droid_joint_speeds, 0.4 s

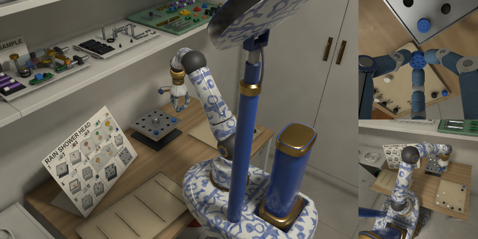R joints 8 37 -26 89 18 58 25, 520 -226 172, 0 0 -100, 43 -90 0, 19, tips 0 -18 146, 15 9 146, -15 9 145. Torso joints 578. Base. Camera -408 829 1118, 53 -61 -59, -76 -65 -2

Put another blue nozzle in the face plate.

[-0.24, 0.24, 0.09, -0.49, -0.01, 0.22, 0.31, 0.97, 0.000, 0.000, 0.000, -0.002, -0.003, 0.000, 0.000, 0.000, 0.000, 0.000, 0.000, 0.000, 0.000]
